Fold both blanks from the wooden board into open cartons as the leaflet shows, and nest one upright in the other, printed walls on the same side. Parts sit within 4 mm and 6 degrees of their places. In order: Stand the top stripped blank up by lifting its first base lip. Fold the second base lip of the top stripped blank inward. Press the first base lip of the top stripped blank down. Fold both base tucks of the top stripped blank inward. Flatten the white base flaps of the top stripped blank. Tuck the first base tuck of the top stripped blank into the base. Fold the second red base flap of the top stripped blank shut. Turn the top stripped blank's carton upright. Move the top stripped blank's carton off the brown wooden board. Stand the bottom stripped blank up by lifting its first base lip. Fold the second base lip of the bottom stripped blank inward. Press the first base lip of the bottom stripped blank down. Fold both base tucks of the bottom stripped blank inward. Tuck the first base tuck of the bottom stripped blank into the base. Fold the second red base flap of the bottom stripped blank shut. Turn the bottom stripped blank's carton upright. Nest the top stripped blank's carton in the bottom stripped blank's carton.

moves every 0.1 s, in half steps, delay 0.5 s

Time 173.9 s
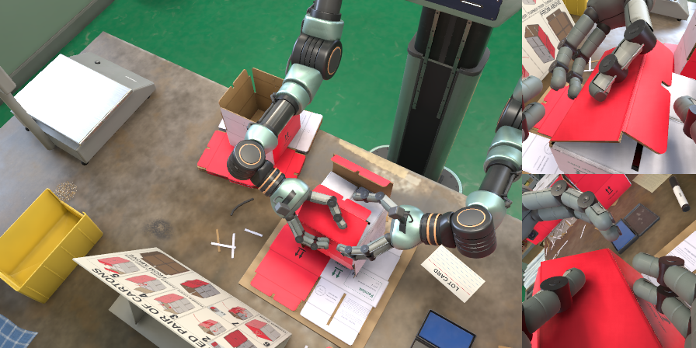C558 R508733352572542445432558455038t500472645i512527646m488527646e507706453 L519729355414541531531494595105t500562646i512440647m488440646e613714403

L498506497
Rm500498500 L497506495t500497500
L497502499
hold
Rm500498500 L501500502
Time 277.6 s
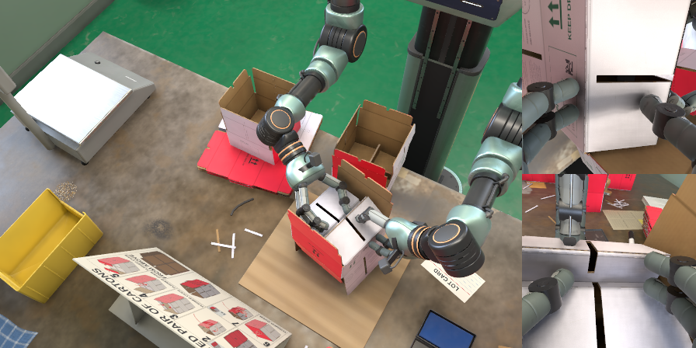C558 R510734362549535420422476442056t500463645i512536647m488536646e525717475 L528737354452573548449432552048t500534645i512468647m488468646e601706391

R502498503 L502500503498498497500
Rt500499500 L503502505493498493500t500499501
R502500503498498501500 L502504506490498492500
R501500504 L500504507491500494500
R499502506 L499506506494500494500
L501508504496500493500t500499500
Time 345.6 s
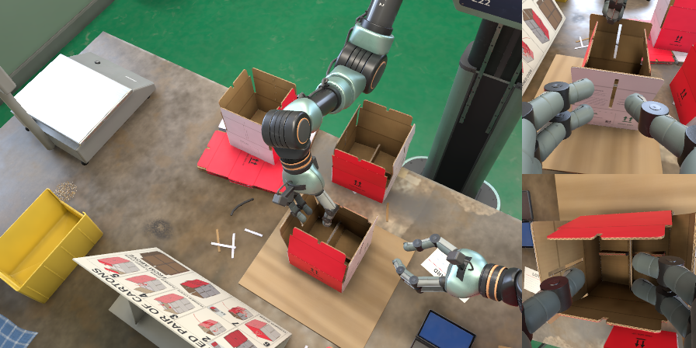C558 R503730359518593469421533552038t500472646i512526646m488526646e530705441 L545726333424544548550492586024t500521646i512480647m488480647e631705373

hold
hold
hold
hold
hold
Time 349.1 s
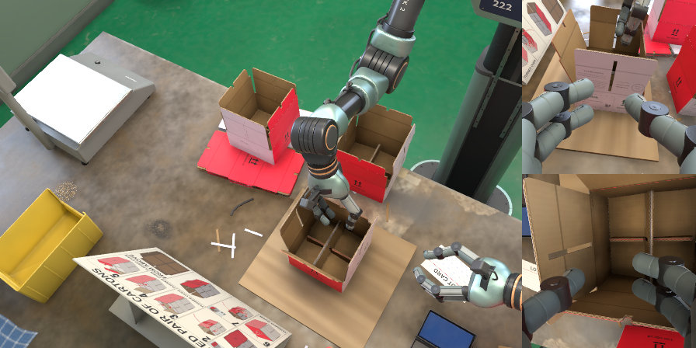C558 R514739363518593469421533552038t500472646i512527646m488526646e544710443 L552726329424545548550492586024t500521646i512480647m488480647e641705368

R520502530
R521506532
R523510531
R519510526
R511506517
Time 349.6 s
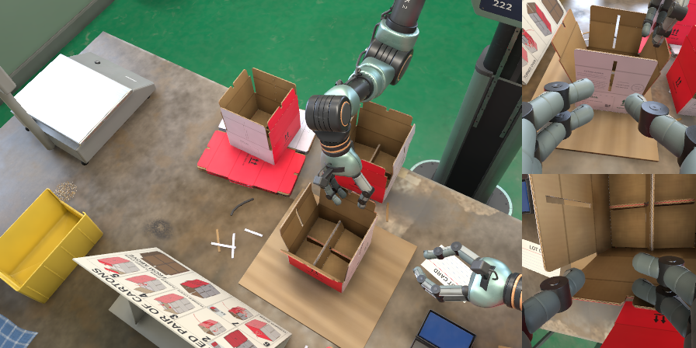C558 R520737374518593469421533552038t500472646i512527646m488526646e549715453 L552726330424545548550492586024t500521646i512480647m488480647e641705368

R502500503
R490492485
R480486470
R476484463
R476484460
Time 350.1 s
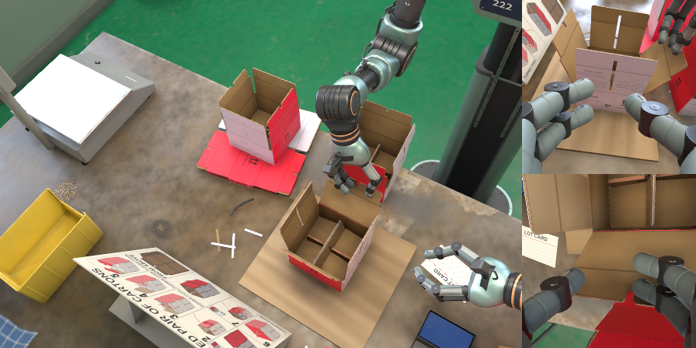C558 R525740381519593469421533551038t500472646i512527646m488526646e553717461 L552726330424545548550492586024t500521646i512480647m488480647e641705368

R476486460
R478490467
R487492480
R497496495
hold
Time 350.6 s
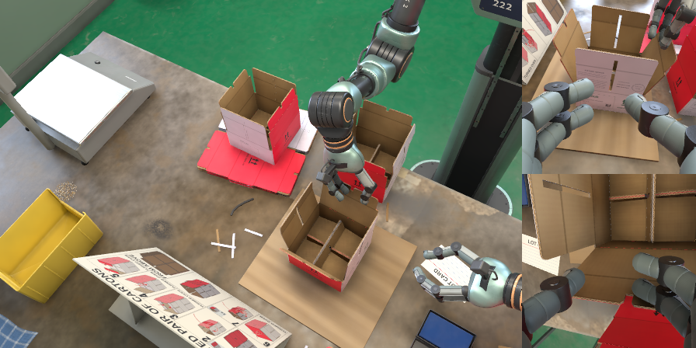C558 R521737375519593469421533552038t500472646i512527646m488526646e550715456 L552726329424545548550492586024t500521646i512480647m488480647e641705368

hold
R487512499508502512500
R474528493515502523500
R481546493518502524500
R491562497519500521500
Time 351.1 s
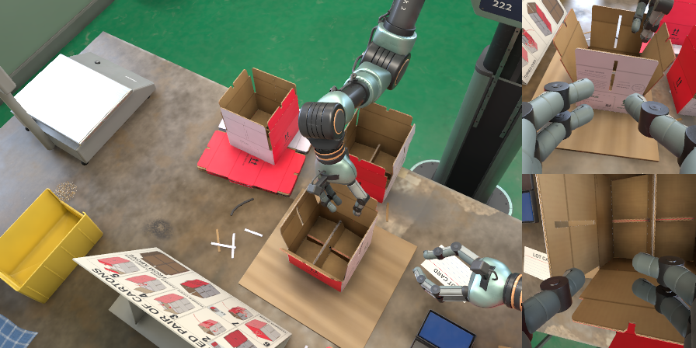C558 R517736368519593469421533551038t500472646i512527646m488526646e546712448 L552726329424545548550492586024t500521646i512480647m488480647e641705368

R498572501520500516500
R502576503520500508500
R504576502518498502500
R504578502517498501500
R504580502514500503500
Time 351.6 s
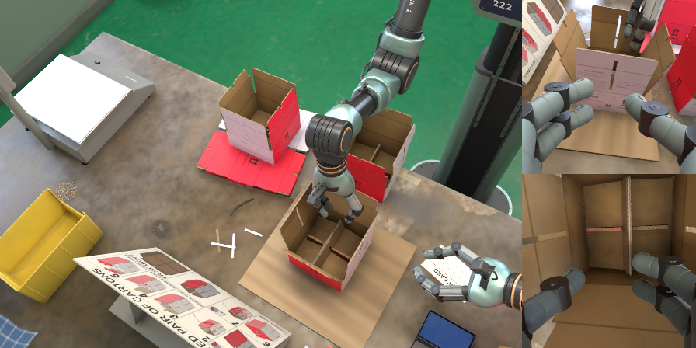C558 R512744367505598479418516555038t500472646i512527646m488526646e550712443 L552726329424545548550492586024t500521646i512480647m488480647e641705368

R501574502509500503500
R502550503
R502524503
R501512502
R501512502
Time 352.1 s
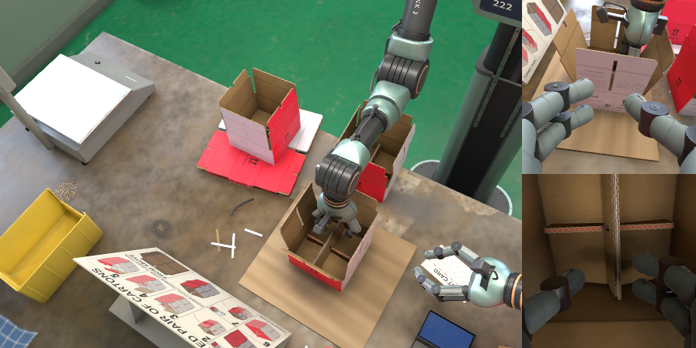C558 R512766368500600498417501555038t500472646i512527646m488526646e555711438 L552726330424545547550492586024t500521646i512480647m488480647e641705368

R501512502
R501512502
R501514502
R499516503
R499516503503502501500
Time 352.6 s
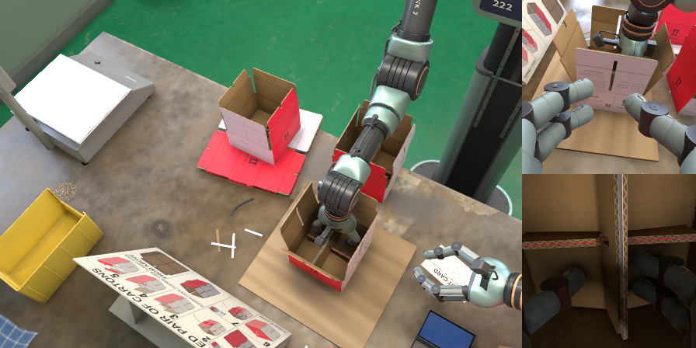C558 R513777368499600501417499555038t500472646i512527646m488526646e554710436 L552726330424545548550492586024t500521646i512480647m488480647e641705368

Ri500500501m500500501
R499510503t500498501
R499502503
R499494503i500501501
R499482503t500498501
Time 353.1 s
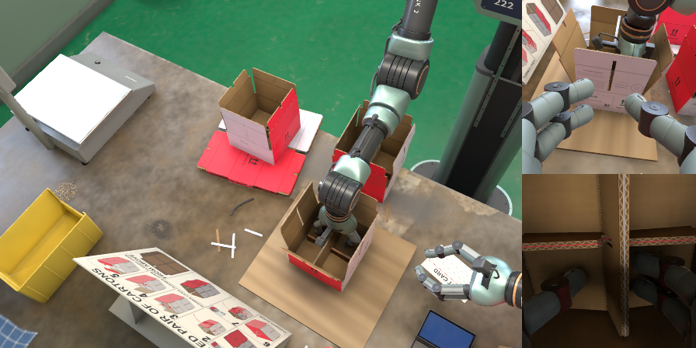C558 R513778368499600500417499555037t500473645i512527646m488527646e554709435 L552726330424544548550493586024t500521646i512480647m488480647e641704368

R500454500496500501500t500499501
R498430497493500500500t500501500
R496420493490500499500i500500499
R491422489490500499500
R488426486487500499500
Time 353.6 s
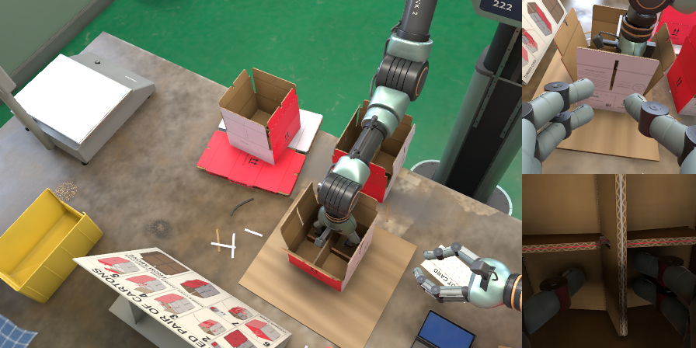C558 R512777368499600501417499556039t500471646i512527647m488527647e554709435 L552726329424545548550492586024t500521646i512480647m488480647e641705368

R485426481484500498500
R482426480482502498500
R484432479482502498500
R492460488487500499500
R498486497
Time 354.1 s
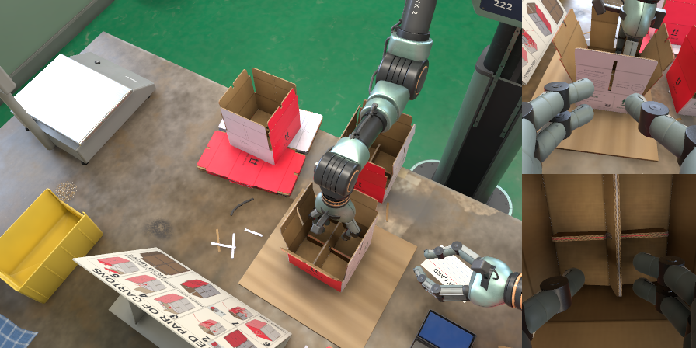C558 R511759365499600493417504556039t500472646i512527646m488527647e554710436 L552726330424545548550492586024t500521646i512480647m488480647e641705368

hold
R501498502
R499494498 L499504503
R489478476501498497500 L487532509502498506500
R475460452498498494500 L473564513500496512500
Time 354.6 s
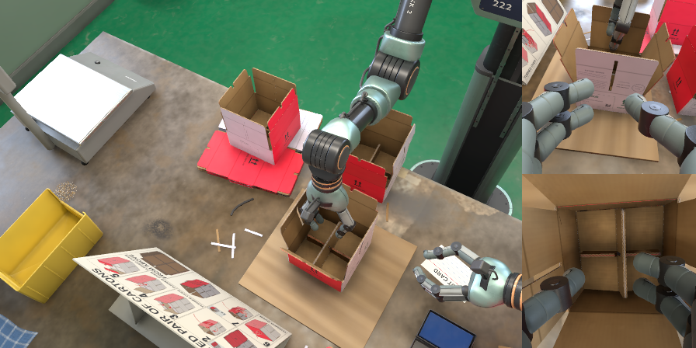C558 R507744360500598479418512555039t500472646i512527646m488527647e549709436 L552726330424545548550492586024t500521646i512480647m488480647e641705368

R465460439498498494500 L471578517500494512500
R460466435498498494500 L474582519499494510500
R459472434497498495500 L480582525497494507500
R462478434496500493500 L484578530498492504500
R471484445496502493500 L491564530497494502500
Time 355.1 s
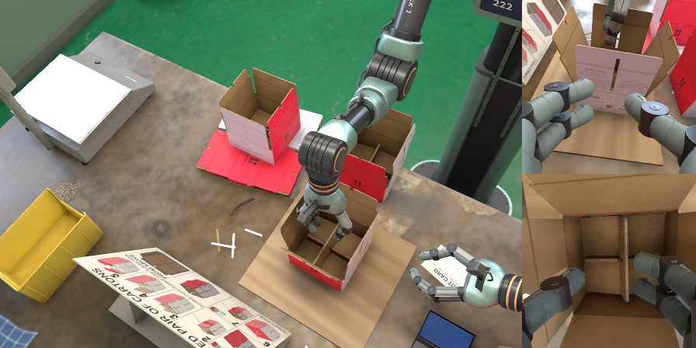C558 R505740356502598479417514554039t500472646i512527646m488527647e547707434 L550731331422542547549493587024t500521646i512480647m488480647e641705368

R479490457496502493500 L497548524497496502500
R482496462497502495500 L497540521498496501500
R485502469497502495500 L499546524497496499500
R494514487 L500560533496496498500
R502526503 L501558535496496498500
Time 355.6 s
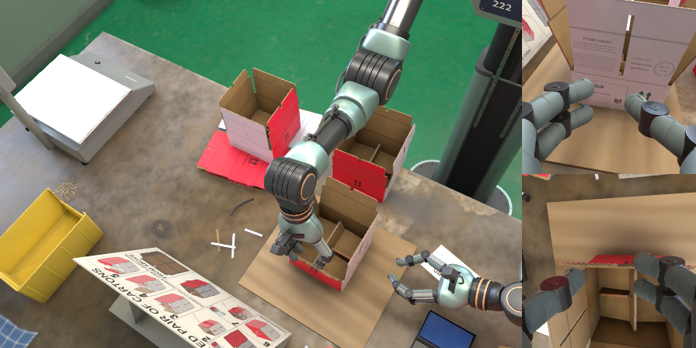C558 R494733338509597477418520554039t500472646i512527646m488527647e534689419 L543753336417537542545497590024t500521646i512480647m488480647e638705371

R506532508 L502530521
R508526512 L503504508499498498500
R514508517
R519494526
R519490526
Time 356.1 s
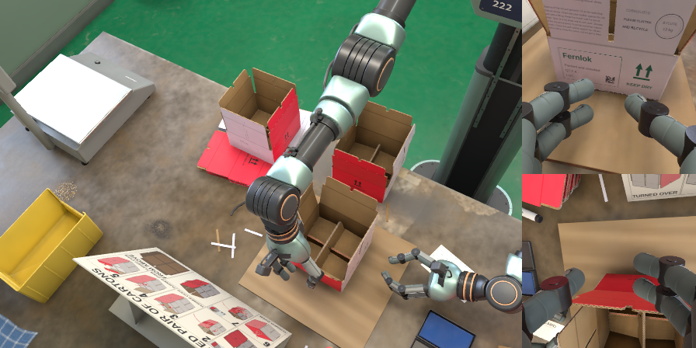C558 R490735330513596475420525554039t500472646i512527646m488527647e527671410 L542769343416538539541500591024t500521646i512480647m488480647e636705373

R515492523
R514492522
R514494522
R516494521
R515494519
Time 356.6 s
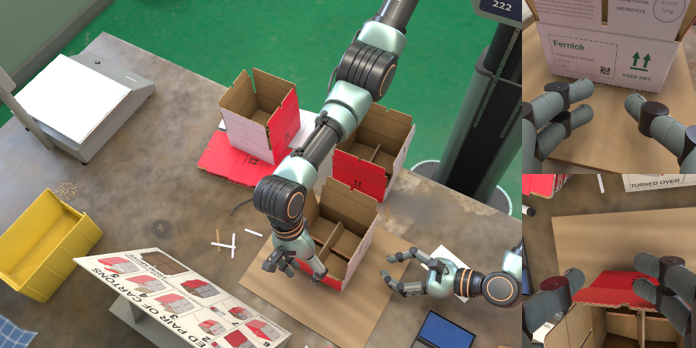C558 R493739333513596475420525554039t500472646i512527646m488527647e530679414 L542771345416539537540500592024t500521646i512480647m488480647e636706375

R509496513
hold
R499494498
R494484492
R497466492
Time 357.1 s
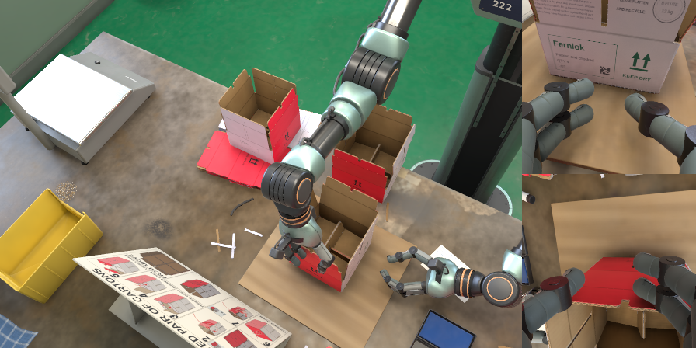C558 R496738339513596475420525554039t500472646i512527646m488527647e533689419 L542771345416539537540500592024t500521646i512480647m488480647e636706375

R504450502
R528466527
R552490554
R566504571
R573506579498500501500
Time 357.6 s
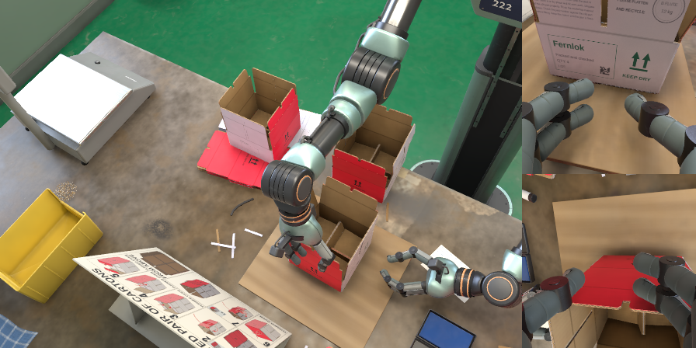C558 R496736338513596475420525554039t500472646i512527646m488527647e533689419 L542771345416539537540500592024t500521646i512480647m488480647e636706375

R576506579
R575506577
R557506558
R526502526
hold
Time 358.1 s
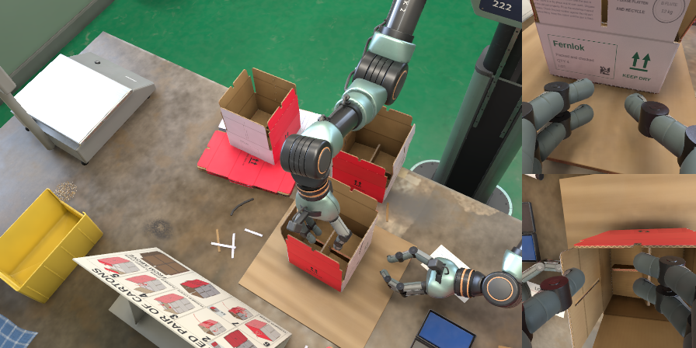C558 R507731350512596474420525554039t500472646i512527646m488527647e540699426 L542771345416538537540500591024t500521646i512480647m488480647e636706375

hold
R500500500500500500500
hold
hold
hold
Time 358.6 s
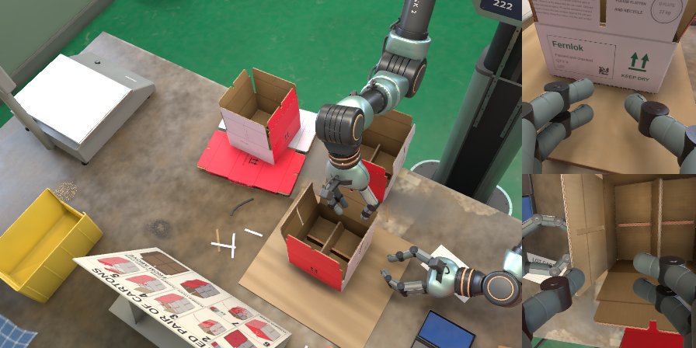C558 R520732364512596474420525554039t500472646i512527646m488527647e553711439 L542771345416538537540500592024t500521646i512480647m488480647e636706374

L502496503
hold
hold
hold
B501495500
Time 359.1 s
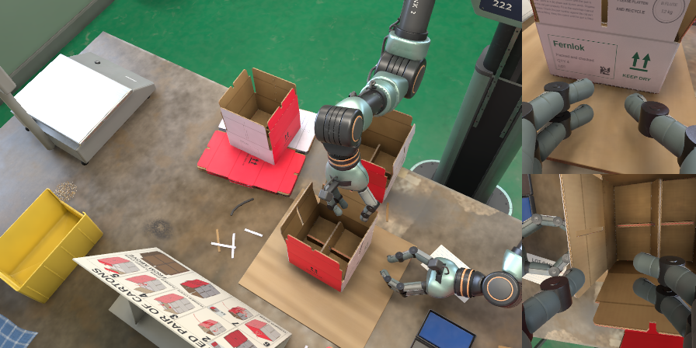C558 R520732364512596474420525554039t500472646i512527646m488527647e553711438 L542771345416539537540500592024t500521646i512480647m488480647e636706374

B505484500
B508473500
B508471500
B505481500
hold
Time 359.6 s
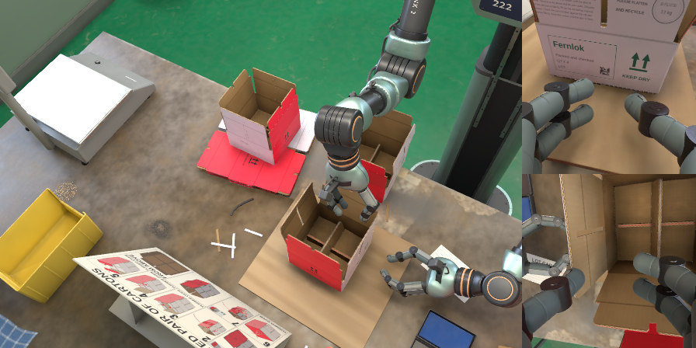C558 R520732363512596474420525554039t500472646i512527646m488527647e553711438 L542771345416539537540500592024t500521646i512480647m488480647e636706375

hold
R527490494
L511496498501500502500
hold
hold
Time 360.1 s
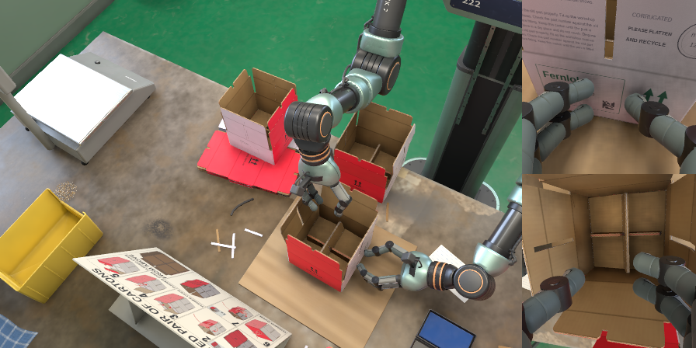C558 R506733368513596474420526554039t500472646i512527646m488527647e542711442 L528771349416539537540500591024t500521646i512480647m488480647e625706378

hold
hold
hold
R507502500501500502500t500501500m500498500 L506496501
R505532504507498503500t500506500i500496501m500494500 L499496506
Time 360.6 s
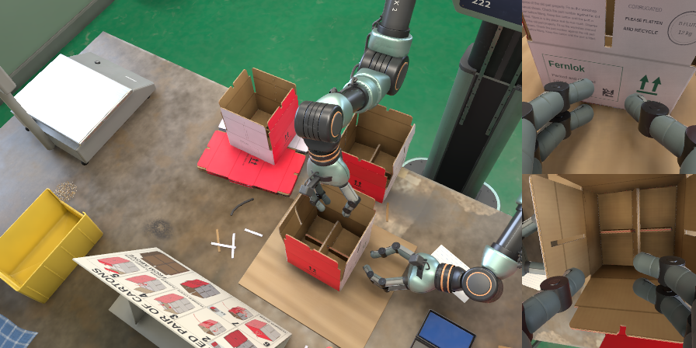C558 R510732367512596474420524554039t500472646i512527646m488527647e543711442 L532771348415538537540500592024t500521646i512480647m488480647e625705377

R504562507514496503500 L492496510
R503576508517496503500t500506500i500495500m500494500 L492498513500498500500
R504578507517496503500t500504500i500494500 L494496513
R506578506516498502500t500507498i500494498m500494498 L494496513
R505574504513498501500t500501500i500497500m500499500 L495496511
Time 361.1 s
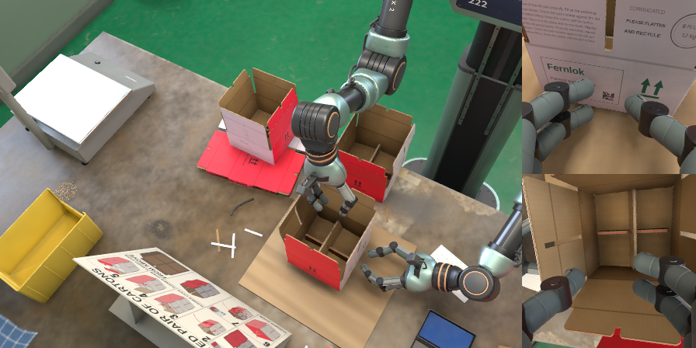C558 R510733367511596475419524554038t500472646i512527646m488526647e543711442 L531771348415538537540500591024t500521646i512480647m488480647e625705378

R504576502509498503500i500499500
R501574502507500503500 L501498504
R501550502
R501526502
R501518502
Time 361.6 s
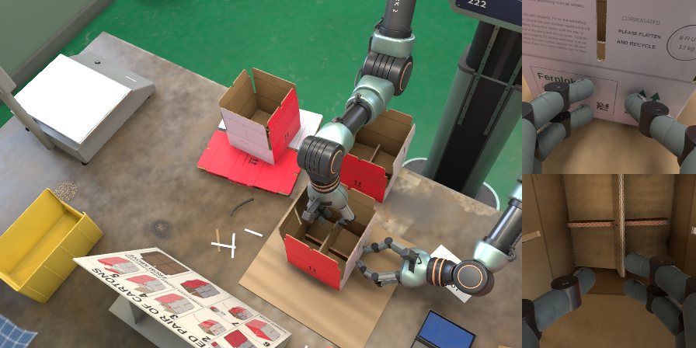C558 R510755369510599490417514554020t500482645i512519646m488518646e546711441 L529770351415538537540500592024t500521646i512480647m488480647e624706380

R501516502
R501508502
R501502502
hold
hold
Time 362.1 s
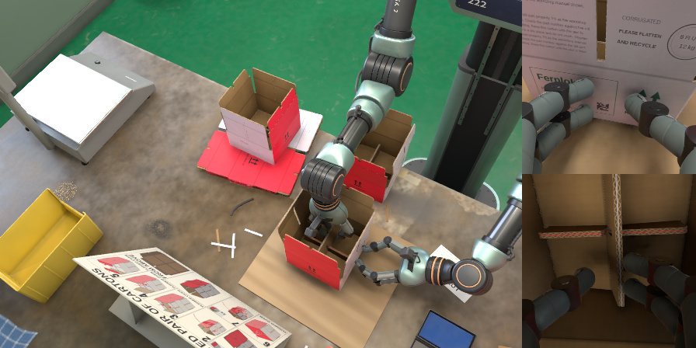C558 R510770369509599495417511555022t500480646i512519647m488519647e547711440 L529770351415538537540500592024t500521646i512480647m488480647e624707381

Rt500505500i500496500m500495500 L498496504
Ri500495500m500494500 L494496506
Rt500505500i500495500m500497500
Rt500505500i500495500m500500499
Rt500505500i500499500
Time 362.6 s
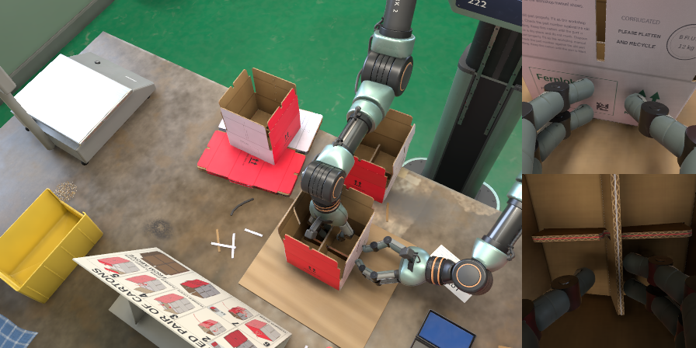C558 R510772369509599494417511555022t500480646i512519647m488519647e546711440 L529770352415538537540500592024t500521646i512480647m488480647e624707381

Rt500505500
Rt500505500 L499498503500498500500
Rt500505500
R504498499t500502499i500497499m500498500 L502498503
R506498498t500504497i500493497m500495498
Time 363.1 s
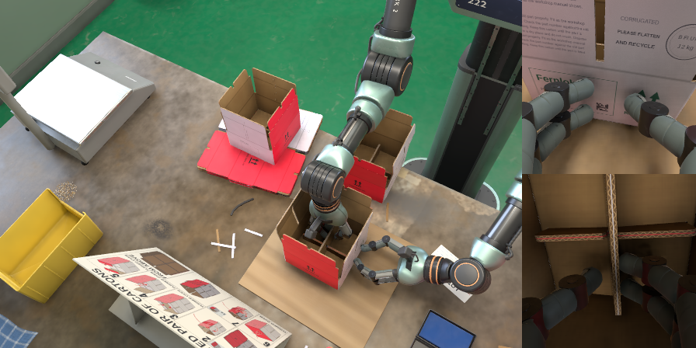C558 R510772369509599494417511555012t500487646i512515647m488516647e546711440 L528770352415538537540500592024t500521646i512480647m488480647e624706381

R506498498t500508495i500490496m500492497
R508498497t500509495i500489496m500491497
hold
hold
Lt500501500
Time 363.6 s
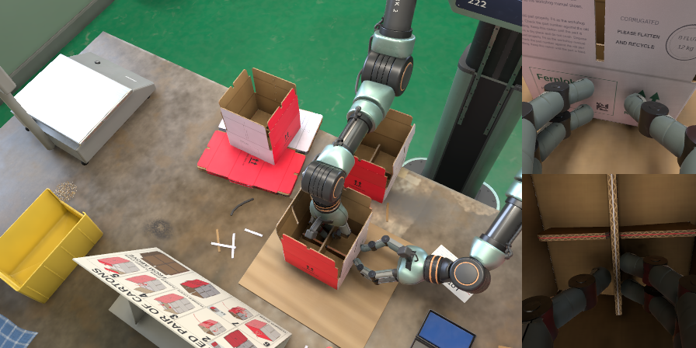C558 R511772369509599494417511555006t500493645i512516647m488516647e547711440 L528770352415538536539500592024t500521646i512480647m488480647e624707381

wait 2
R501498502
R499500503
R499504503
R501508502
R503510501
R503514501 Lt500502501
R501518502
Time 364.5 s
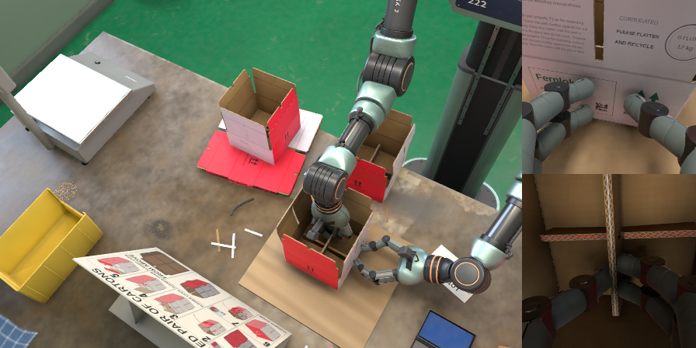C558 R511772368509599494417511555002t500495644i512513646m488514646e547711440 L528770352415538536539500592023t500521645i512480647m488480647e624707381

R500518500
R502514499
hold
hold
hold
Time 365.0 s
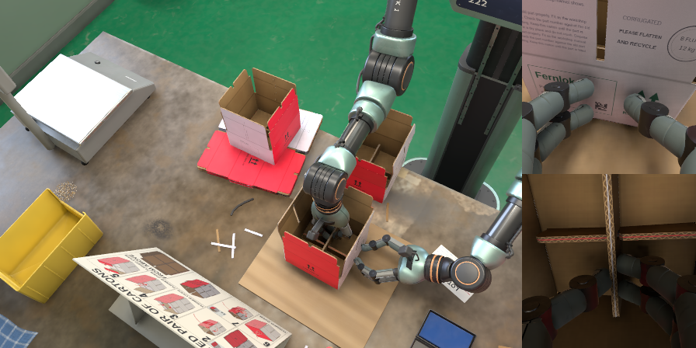C558 R511773368509599494417510555001t500495643i512513646m488513645e547710440 L528770352415538536539500592024t500521645i512480647m488480647e624706381

R501502502t500504498i500496499m500497499
R499500503t500501500i500499500m500499500
Rt500499500i500501500m500502500
Rt500497500i500503500m500503500
Rt500496500i500504500m500504500
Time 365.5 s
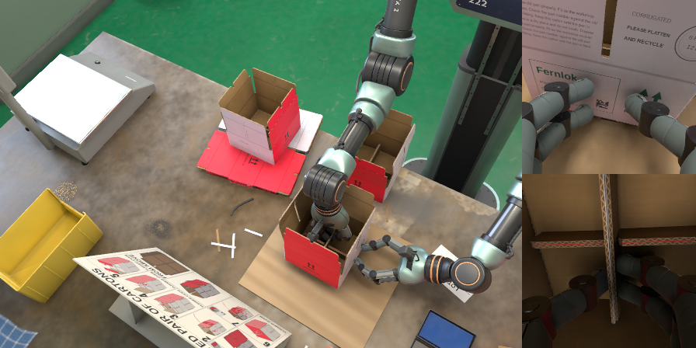C558 R511775368509599494417510555001t500495643i512513646m488513645e546710440 L528770352415538536539500592024t500521646i512480647m488480647e624706381

Rt500489500i500507500m500507500
Rt500489501i500507500m500507501 Lt500499500
Rt500491501i500503500m500503501
Ri500500501m500499501
Rt500497501
Rm500499500
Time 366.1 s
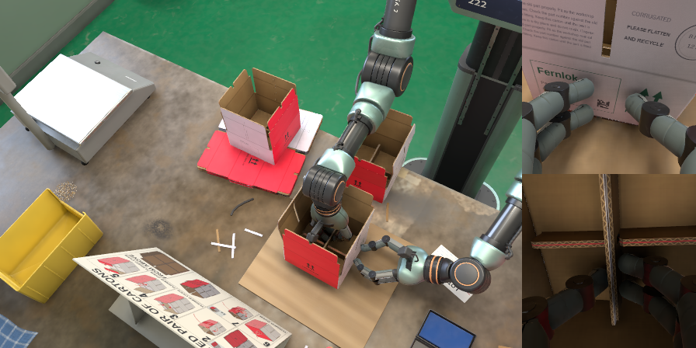C558 R511775368509599494417511555007t500492644i512516646m488516645e546711440 L528770352415538536539500592025t500522646i512480647m488480647e624707381

hold
R501500502502500503500
R501506504506500508500
R501510504509500513500
R499512503510500515500
R501512502506500513500
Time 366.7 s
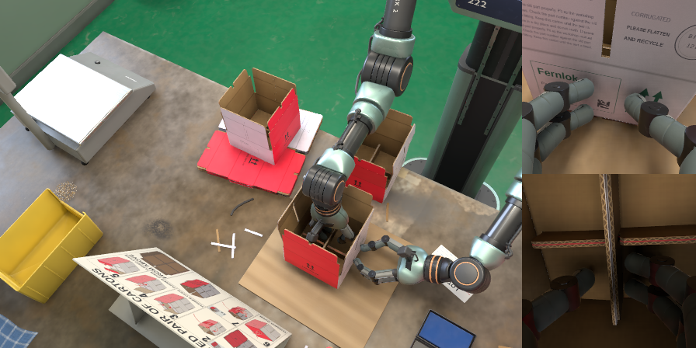C558 R511775368509599494417511555024t500480645i512520647m488520647e546711440 L528770352415538536539500592024t500521646i512480647m488480647e624707381

R502512503
R501512504
Rt500498501
R499504506502500499500
R498484501499500496500
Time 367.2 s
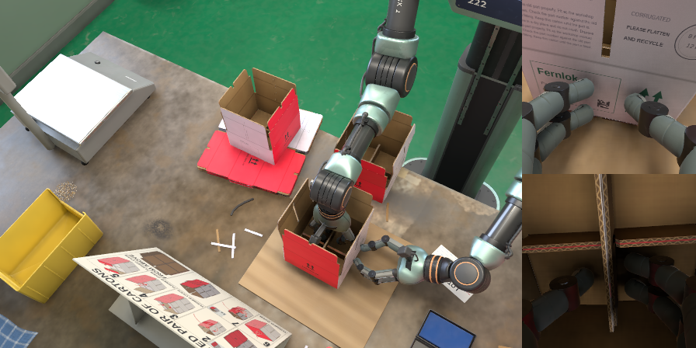C558 R510778369501600500416500555024t500479645i512520647m488520647e549710438 L528770352415538536539500592024t500521646i512480647m488480647e624707381

R499458503496500493500 L505496497
R501432504489500491500 L516494487498496501500
R503418505488500489500 L522494478498494501500
R502416503486500490500 L521496477500492500500
R498416501486500493500 L516496480500494500500
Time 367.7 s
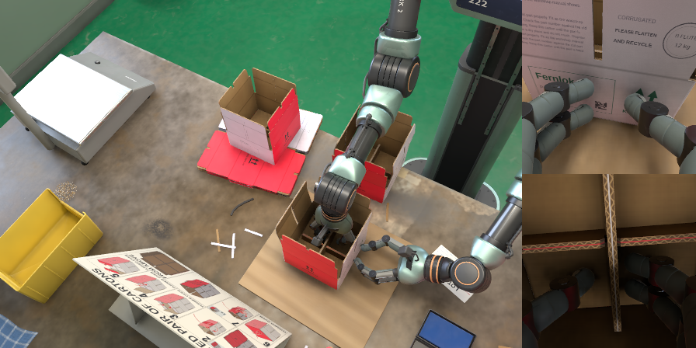C558 R510779369499600501416498555024t500479645i512520647m488520647e549710438 L528771352415538536539500592024t500521646i512480647m488480647e624706381

R497416499485502495500
R497418495485502495500 L502496499
R497418492486498497500
R493418486486496497500
R490422478489494498500
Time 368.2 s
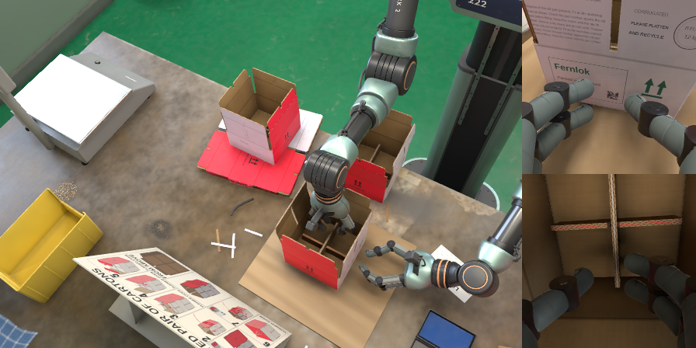C558 R510762369507599491417510554024t500479646i512520647m488520646e548712442 L531770348413538532535500594024t500521646i512480647m488480647e626708381

R491438479493494497500
R496472491
hold
R503498501
R503498501498500501500
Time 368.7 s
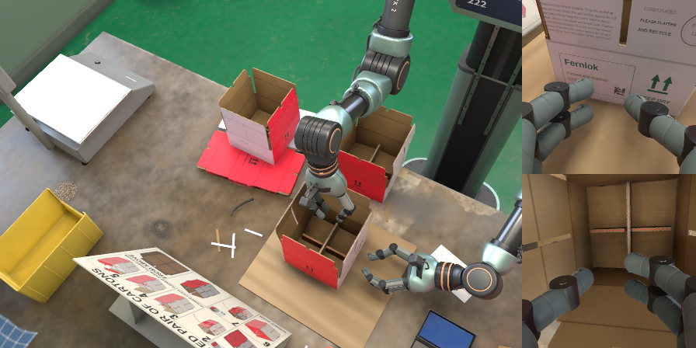C558 R509739367510597478417521552024t500479646i512520647m488520646e544711442 L532770346413538532534500594024t500521646i512480647m488480647e627708381

hold
hold
hold
L501498502
L501498502
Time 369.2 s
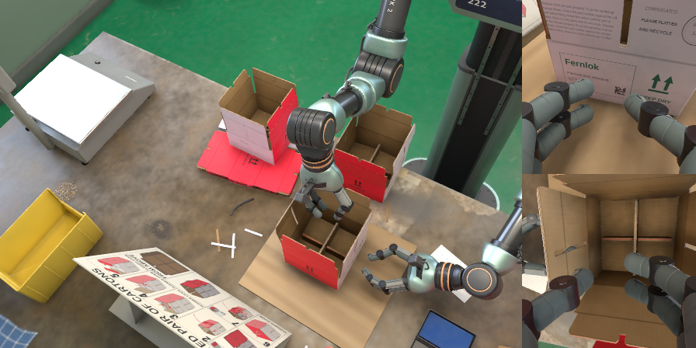C558 R508732364512596475416523549024t500479646i512520647m488520646e541709439 L532770346413538532534500594024t500521646i512480647m488480647e627708381

L501498502
hold
hold
hold
B494499500
B483499500
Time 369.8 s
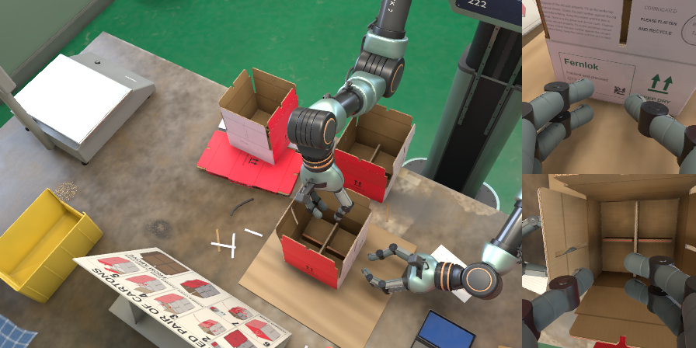C558 R508732364512596475416523549024t500479646i512520647m488520646e541709439 L532770346413538532534500594024t500521646i512480647m488480647e627708381

R503496508 B471498500
B459497500
B450496500
L504492509 B444496500
B438496500
B438496501
B438496501
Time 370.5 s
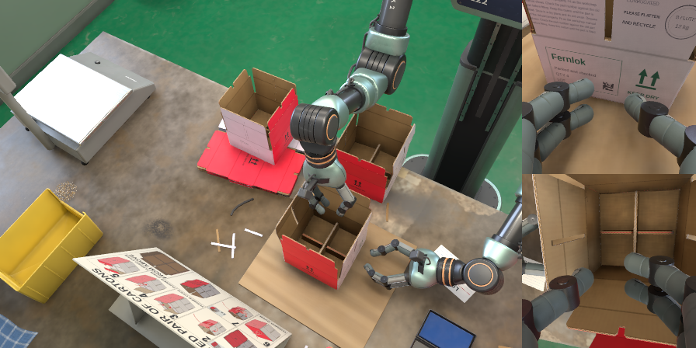C558 R510733368512596475416523549024t500479646i512520647m488520646e545709445 L534771351413538532534500594024t500521646i512480647m488480647e631708387

B441496500
B444496500
B451496500
B460497500
B471498500
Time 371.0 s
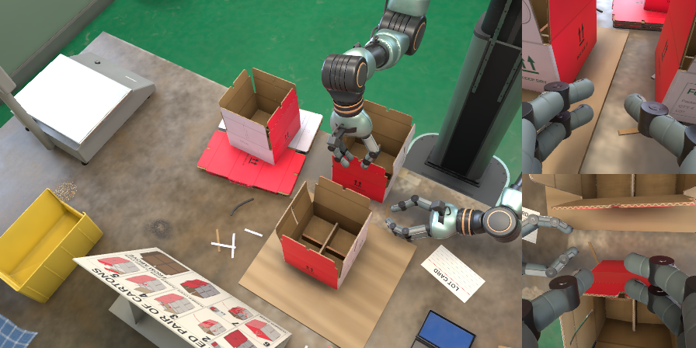C558 R527732397512596475416523549024t500479646i512520647m488520646e560709472 L550770380413538532534500594024t500521646i512480647m488480647e646708414

B482499500
hold
hold
hold
hold
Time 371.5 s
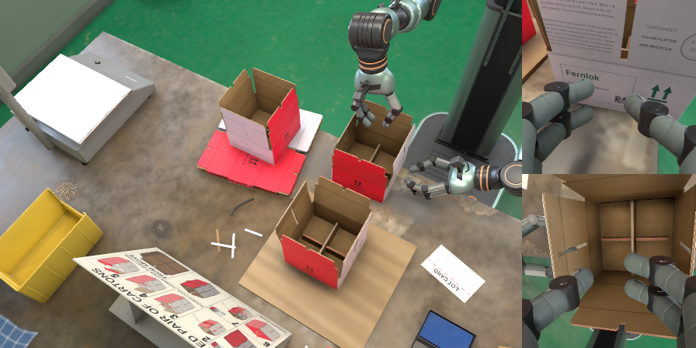C558 R541731423512596474416523549024t500479646i512520647m488520647e574709497 L565769405413538531534501594024t500521646i512480647m488480647e660707439

hold
hold
hold
hold
hold
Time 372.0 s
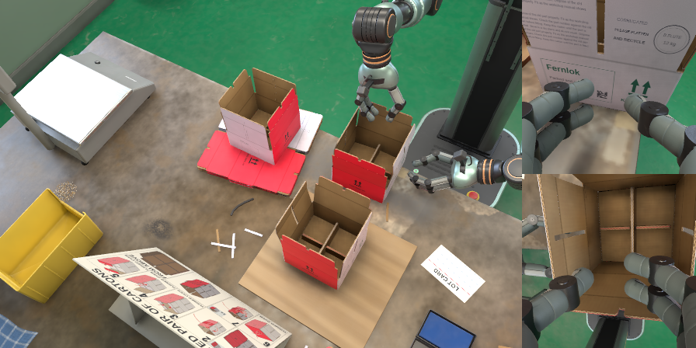C558 R543732425512596475416523549024t500479646i512520647m488520646e576709501 L567770408413538532534500594024t500521646i512480647m488480647e662707443

hold
R506526494505500504500
R510552489511500505500
R509564492512500507500
R506566494512498507500
